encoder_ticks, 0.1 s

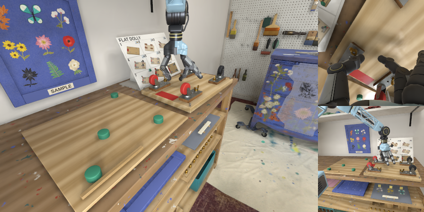R joints 6 54 -47 94 48 54 88, 639 -396 77, 1 -1 -100, -93 -37 -1, 37, tips 0 -31 176, 30 125 157, 0 30 178, -30 125 157. Torso joints 497. Base. Camera 357 305 321, 42 -77 -48, -89 -46 -4
2111,2657,1518,3121,2591,2665,3050,37,0,-31,176,30,125,157,0,30,178,-30,125,157,497,0,0,2048

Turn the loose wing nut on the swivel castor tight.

2093,2661,1519,3112,2587,2671,3072,38,0,-31,176,30,125,157,0,30,178,-30,125,157,497,0,0,2048
